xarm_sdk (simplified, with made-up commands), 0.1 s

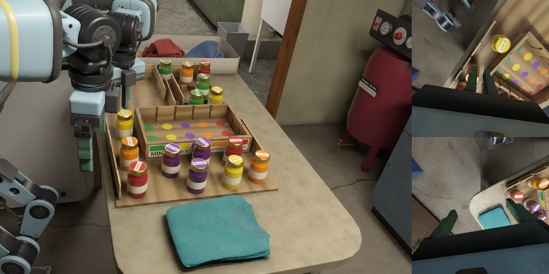R 379 -324 1040, 0 0 -100, 0 100 0, 110. L 384 0 935, 0 0 -100, 78 63 0, 14. Base. Camera 505 -909 1470, 10 83 -55, 99 -3 13
right.set_servo_cartesian([379.1, -323.6, 1039.6, -180.0, 0.0, -180.0])
right.set_gripper_position(850)
left.set_servo_cartesian([383.8, -0.2, 935.4, 179.8, -0.1, 128.8])
left.set_gripper_position(107)
base.move(0.0, 0.0, 0.0)

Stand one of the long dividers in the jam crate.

left.set_servo_cartesian([376.5, -14.6, 919.4, 179.8, -0.1, 119.8])
base.move(-0.1, 0.1, 0.0)
